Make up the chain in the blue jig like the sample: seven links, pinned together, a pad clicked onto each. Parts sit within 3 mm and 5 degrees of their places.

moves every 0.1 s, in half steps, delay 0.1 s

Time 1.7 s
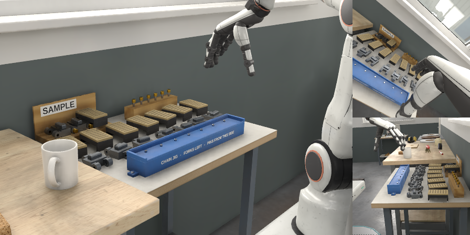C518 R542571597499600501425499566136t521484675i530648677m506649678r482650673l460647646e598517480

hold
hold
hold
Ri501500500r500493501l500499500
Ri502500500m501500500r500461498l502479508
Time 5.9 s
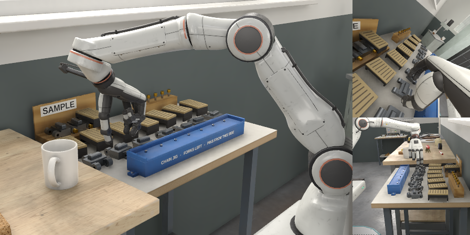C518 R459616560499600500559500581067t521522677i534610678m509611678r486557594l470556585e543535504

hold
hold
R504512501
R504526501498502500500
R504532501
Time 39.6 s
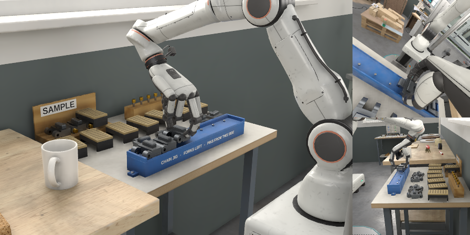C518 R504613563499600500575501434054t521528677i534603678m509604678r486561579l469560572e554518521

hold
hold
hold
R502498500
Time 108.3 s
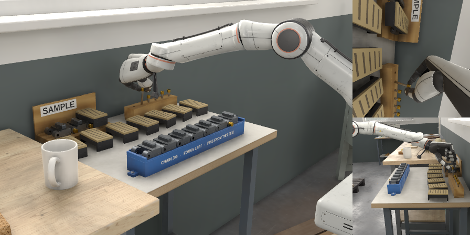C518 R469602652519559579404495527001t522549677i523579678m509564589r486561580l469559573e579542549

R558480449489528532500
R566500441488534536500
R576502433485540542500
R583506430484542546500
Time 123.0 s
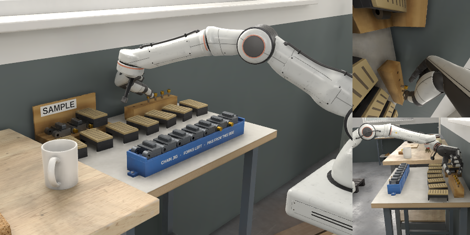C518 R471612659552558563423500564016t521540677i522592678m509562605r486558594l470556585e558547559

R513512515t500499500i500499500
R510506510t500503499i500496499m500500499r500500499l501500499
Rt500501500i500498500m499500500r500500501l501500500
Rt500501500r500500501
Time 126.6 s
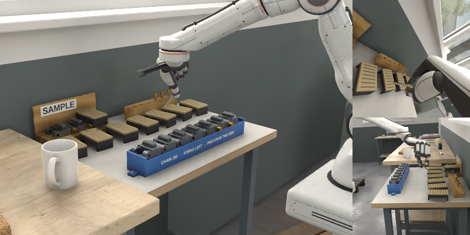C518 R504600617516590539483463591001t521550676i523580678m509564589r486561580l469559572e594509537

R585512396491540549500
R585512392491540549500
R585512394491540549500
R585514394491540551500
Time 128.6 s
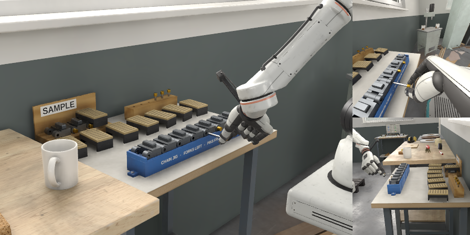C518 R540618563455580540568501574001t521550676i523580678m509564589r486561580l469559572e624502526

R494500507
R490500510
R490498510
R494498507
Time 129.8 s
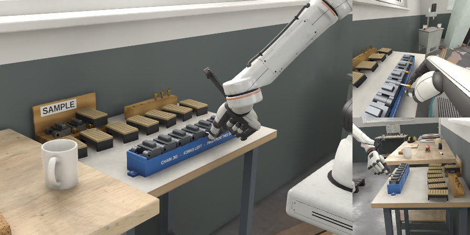C518 R532618570455580540568501574001t521550676i523580678m509564589r486561580l469559572e619502526

R489498512
hold
hold
hold
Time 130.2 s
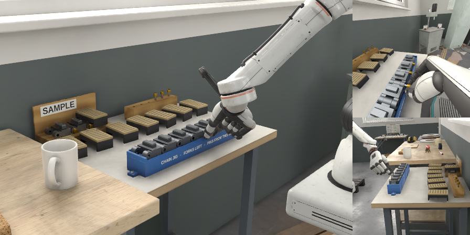C518 R529618572455580540568501574001t521550676i523580678m509564589r486561580l469559572e616503526

Rt501505499i501496499
Rt500499500i500499500
Ri500501500
Rt500498500i500501500
Rt500499500i499502500
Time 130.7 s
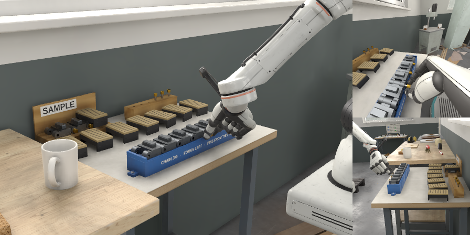C518 R529618572455580540568501574003t521548677i523581678m509564589r486561580l469559572e616503526

Rt500498500i499503500
Rt500492500i498510500m500497504r500499502l500500503
Rt500487500i499515500m500499505r500497509l500498505
Rt500484500i499518500m500499511l501497509
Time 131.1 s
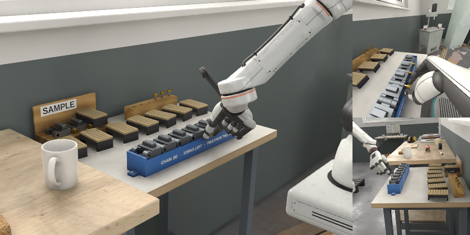C518 R529618572455580540568501574011t521542677i522588678m509562591r486560581l469559574e616503526

Rt501490500m500501507r500499504
Rm500500504r500500503l500501504
Rt500499500m500500503r500499504l501500503
Rl501500502
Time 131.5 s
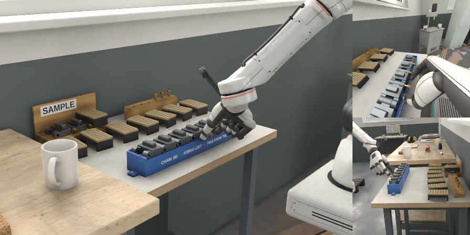C518 R529618572455580540568501574031t522530677i521603678m509563600r486558589l469557582e616503526

Rm500500503r500500503
R506498493498498498500m499500503r500500502l500499501
R513496476495494495500
R506496464495490495500m500500502
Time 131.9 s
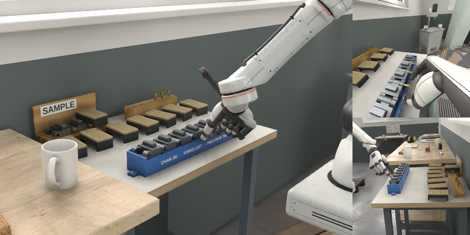C518 R530618570456581538566501575032t521530677i521603678m509562604r486557593l470555584e618502526

R485498458498488498500
R470500469500488500500m500500501
R470500497
R475500519498498500500
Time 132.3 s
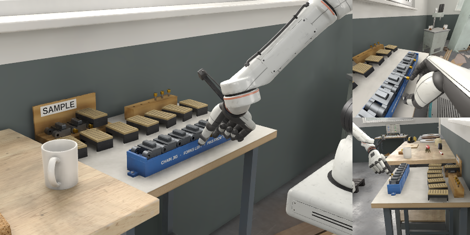C518 R526618563454582535561500579032t521530677i521604678m509562605r486557593l469555584e617503525

R474500525
R474498523
R465498527
R463498529i502502501
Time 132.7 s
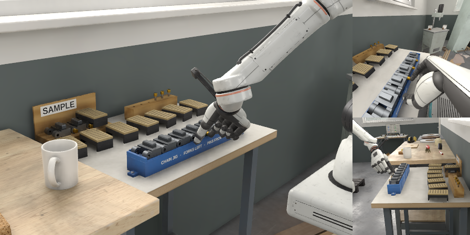C518 R524618566456583535563500578030t521530677i520601677m509562605r486557593l469555584e614503525

Ri502504501
R464500525
Ri502505502
R499500504500500500500i502506503 B500500500
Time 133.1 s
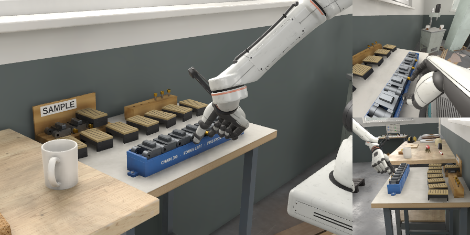C518 R524618566458583536565500576030t521530677i520600676m509562605r486557593l469555584e612504525

Ri503507503
hold
Ri502505501
hold
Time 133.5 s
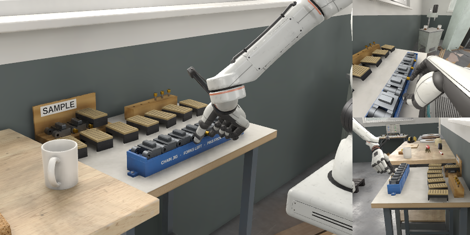C518 R524618566459584537567500574031t521530677i522602678m509562605r486557594l469555584e611504525

hold
R495500505i501506501
R497500503
R499500504i501505500
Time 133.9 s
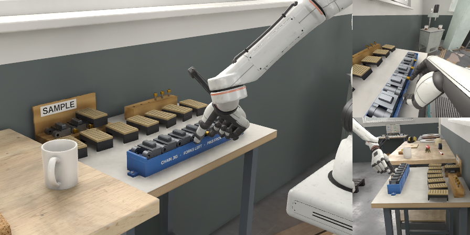C518 R524618566459584536566500575032t521530677i522604679m509562605r486557594l469555584e612503525

R500500502
R502500500
hold
R507500497500492502500t500502500i500498500
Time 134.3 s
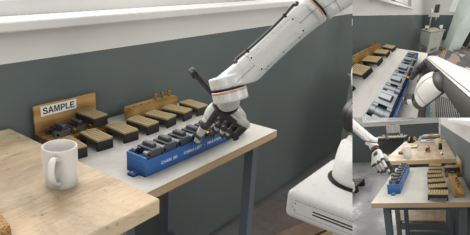C518 R524618565458583536566500575033t521530677i522606678m509562605r486557594l469555584e612503525

R517502489503486505500t501506499i500493499m500500498r500501498l501501498
R521488486503486505500t501510498i500489498m500500495r500500496l501501496
R517466489502492502500t500498500i499500500m500500501r500500501l500500501
R503440505501494494500
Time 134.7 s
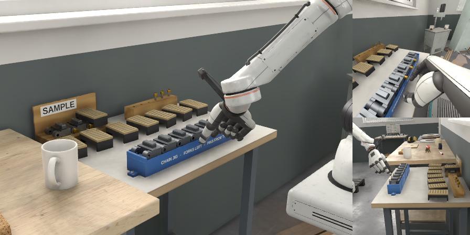C518 R527615563453582534559501581022t522536675i522599677m509562602r486557591l470556582e621502526

R490424525502490484500
R472432553505480470500
R448464585508470457500
R431492606509466451500
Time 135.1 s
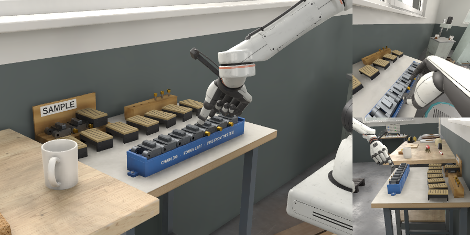C518 R522603573467590529544487589031t521530676i522604678m509562605r486557594l469555585e623502527

R425500615510464447500
R428502613510462447500
R429502609511462449500
R428504611511462449500
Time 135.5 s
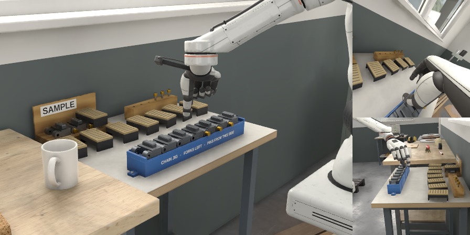C518 R509603594494596528514473595031t521530676i522604678m509562605r486557594l469555585e608504530

R427506609511462449500
R427506609511462449500
R429506609511460449500
R429508609511460449500
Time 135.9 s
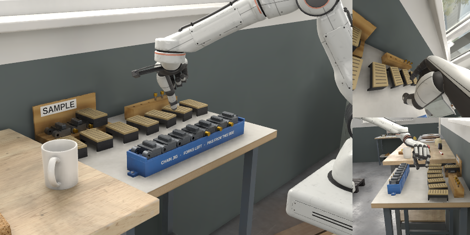C518 R493604621526589537470471591031t521530676i522604678m509562605r486557594l469555585e583516541

R431508608511460449500
R431510608511460449500
R433508606511460451500
R439512601510462453500
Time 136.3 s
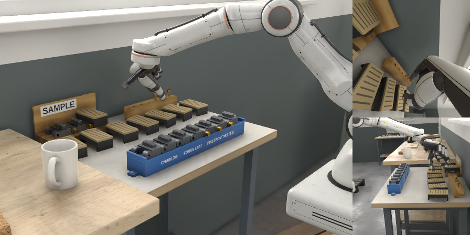C518 R481605642545574550440484578031t521530676i522604678m509562605r486557594l469555585e570527549

R453514592509468461500
R473516574506476473500
R498520553505486487500
R511518531i500499500
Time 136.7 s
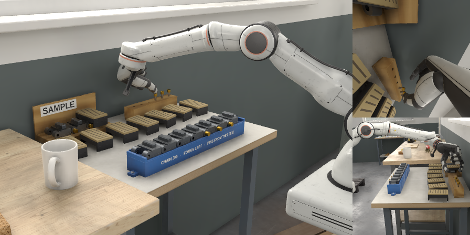C518 R473608662553558562423501564031t521530676i522604678m509562605r486557594l469555585e559546560

R509510514502496502500
hold
hold
hold
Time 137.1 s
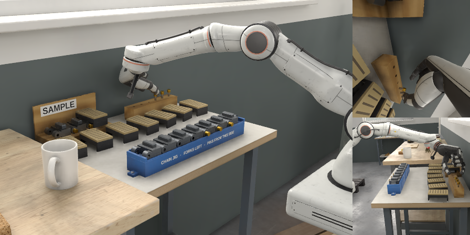C518 R474609663551558563422500563031t521530676i522603678m509562605r486557594l469555585e560545560

R510504508t500505500i500494500
R521510517502502500500t500510500i500488500
R524514522t500511500i500487500
R522514521t500509500i500494499
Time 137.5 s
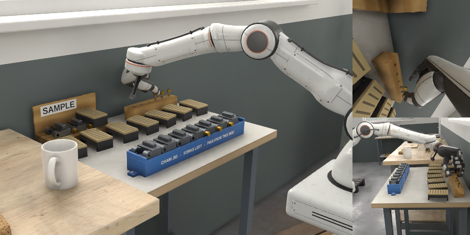C518 R477611666552557563423499564017t522539676i522593678m509562605r486557594l469555585e561545562

R518514518t500502500i500496499
R517514516t500502500i500498500
Rt500500499i500497500m500500499r500500499l501500499
R505500503t500501500i499500500m500500501r499500500l501500500
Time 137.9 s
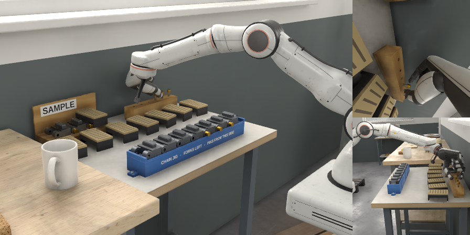C518 R480614670552557563423499564012t522542676i522590678m509562605r486557594l469555585e562545563

Rt500501500i500498500m500500499
Rt500505500i500495499m500500497r500501497l500500498
Rt499503500i500496500m499500500r501500500l501500500
Rt499503500i500497500m500500502r500500501l500500501
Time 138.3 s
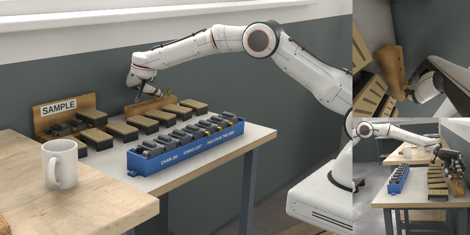C518 R480614670552557563423499564006t522546676i522585677m509562603r486557592l470556583e562544563

Rt500503501i500498501m500500502l500500501
Ri500496500
Rt500504500i500495500
Rt500506500i501495500
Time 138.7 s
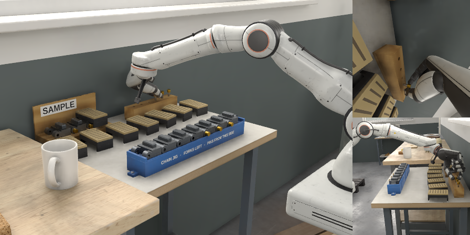C518 R480614670552557563423499564002t521549677i522582678m509562605r486557594l470556585e562544563

Rt500502499i500499499
Rt501505498i501495498m500500498r500500498l501500499
Rt501509497i501491497m500499495r500500496l501500496
Rt501510497i502490497r500500496
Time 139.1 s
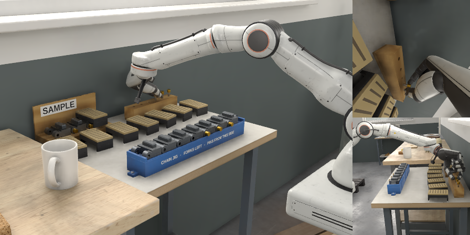C518 R480614670552557563423499564000t521550676i523581678m509562604r486557593l470556584e562544563

Rm500500495r500500496l501501496
Rt501510497m500500495r500500496l501501496
Ri501491497r500501496
Rm500500496r500501496l500501497
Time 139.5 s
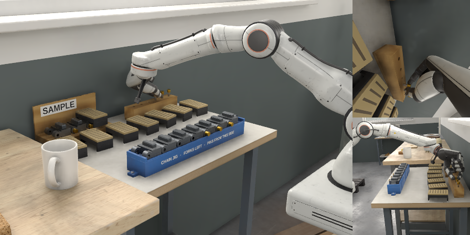C518 R480614670552557564423499564000t522551676i523581678m509561598r486557587l470557578e562544563

R502494498m500500496r500501496l500501497
R502474498
R503448497500502502500m500500496r500501497l500501497
R509418486498506508500
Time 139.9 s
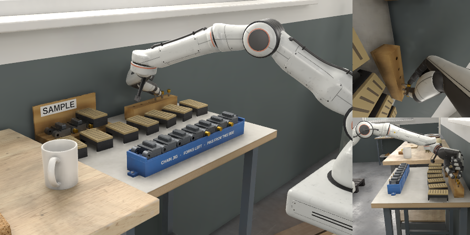C518 R480611670552557564423499564000t522551676i523581678m509562594r486558583l470558575e562544563

R520408466497510514500m500501497r499502498l500501498
R536432432498520528500
R549472400497530542500m500502498r499502498l500501499
R556498387495536548500
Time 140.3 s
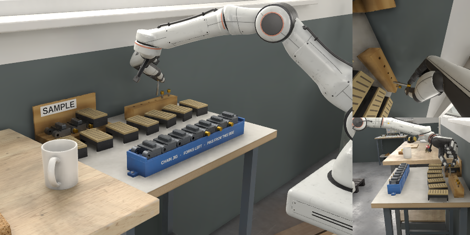C518 R485597658548567557431488572000t522551676i523581678m509563590r486559581l469559573e569532557

R558502388495536548500
R561508384493538548500
R559506384493538548500
R561508384493538548500
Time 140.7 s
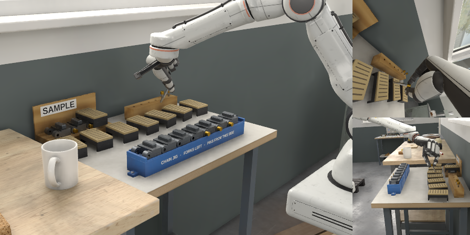C518 R497598629529585544465467588000t522551676i523581678m509564589r485560579l469560572e586514542

R560508386494536546500
R560508386492536545500
R561508384492538545500
R561510384492538545500
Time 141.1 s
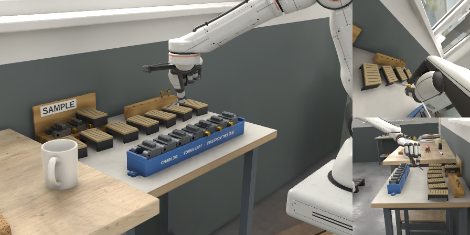C518 R507600607509593537497463593000t522551676i523581678m509564589r485560579l469560572e597508535

R561512382494536546500
R563512383494536546500
R563512383492536547500
R561514380492536547500
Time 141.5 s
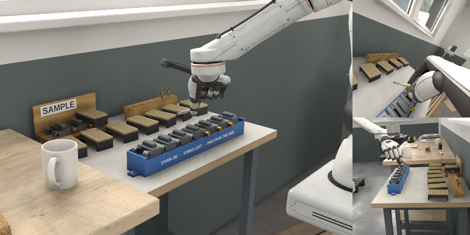C518 R518602581483592536534472590000t522551676i523581678m509564589r485560579l469560572e610504528

R559516384492534545500
R553520391492532543500
R548526404491530539500
R529542435492522527500
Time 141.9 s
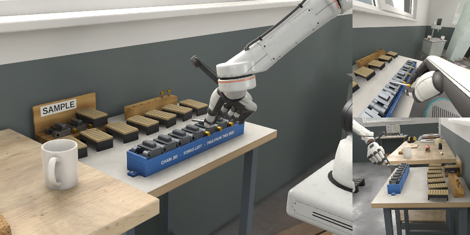C518 R529606557460583540562492578000t522551676i523581678m509564589r485560579l469560572e620502525

R508556471495512513500
R497558495495504505500
R495550505
R497528505
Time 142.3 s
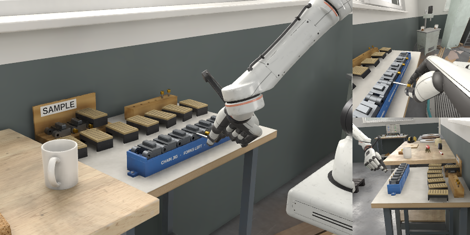C518 R530617551455579542569500573000t522551676i523581678m509564589r485560579l469560572e615503522

hold
hold
R502498502498498498500
R499498504
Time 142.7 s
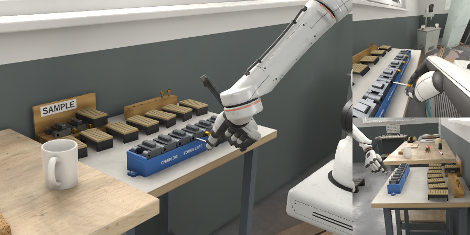C518 R530619551455580541568501573000t522551676i523581678m509564589r485560579l468560572e612503522

R497498505500498500500
R495498505
R492500508
R489500512
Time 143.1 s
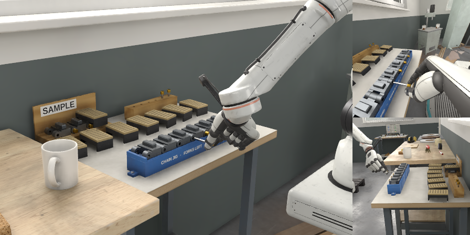C518 R528619552455580541567500574000t522551676i523581678m509564589r485560579l468560572e612504522

hold
hold
hold
R492498510
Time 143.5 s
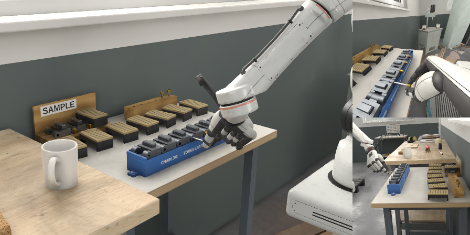C518 R527619553455580541568500574000t522551676i523581678m509564589r485560579l469560572e611504522

R479498520
R474498525
R474500525
R474498525
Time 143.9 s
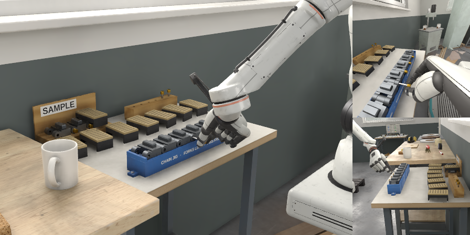C518 R521619558456580540568500574000t522551676i523581678m509564589r485560579l469560572e608505522

R479498522500500500500
R489498512
hold
hold
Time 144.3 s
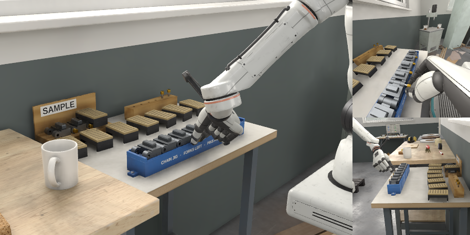C518 R519619561456580540568500574000t521551676i523580678m509564589r485560579l468560572e606505523

Rt501507498i501493498
Rt500502499i500498499
Rt500499500i500501500
Rt500499500
Rt500498500i500502500
Rt500498500i499503500
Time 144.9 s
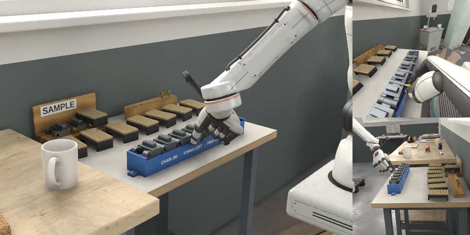C518 R519619561456580541568500574002t521549676i523581678m509564589r485560579l468560572e606505523

Rt500494500i499508500m500499502r500499502l500499502
Rt501487500i499515500m500501505r501496504l500500504
Rt501479500i499522500m500500507r500498508l501498505
Rt502477500i499523499m500496508r500499506l502497508
